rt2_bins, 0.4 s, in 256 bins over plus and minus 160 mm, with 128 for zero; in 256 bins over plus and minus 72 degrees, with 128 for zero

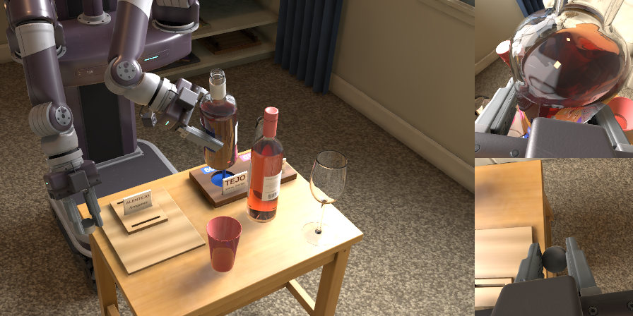R 534 -259 623, 50 4 -86, 9 -100 0, 30. L 561 34 780, 50 72 -48, 60 -69 -41, 76. Base. Camera 1357 -473 1416, -66 46 -60, 54 84 5

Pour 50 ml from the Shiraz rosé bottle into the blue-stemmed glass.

0 121 142 131 129 127 133 187 59 154 144 136 142 124 76 128 128 128
